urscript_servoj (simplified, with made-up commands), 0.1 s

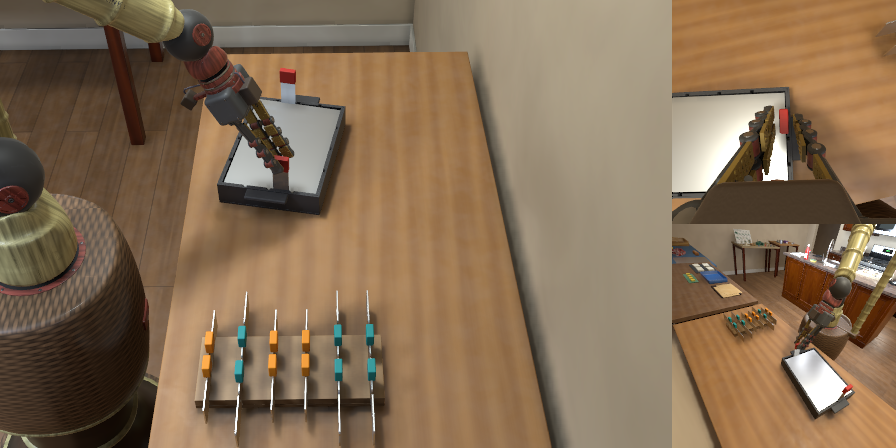R joints -23 -27 44 115 -33 30 64, 473 106 125, 46 -10 -88, -26 -97 -3, 25. Torso joints 136. Camera 499 -1036 1121, 5 70 -72, 100 -8 -1
servoj([-0.3980, -0.4792, 0.7595, 1.9993, -0.5677, 0.5194, 1.1161])
rq_move(206)
set_torso([0.136])

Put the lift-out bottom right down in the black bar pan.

servoj([-0.4259, -0.4852, 0.6963, 2.0036, -0.4825, 0.5986, 1.0526])
rq_move(129)
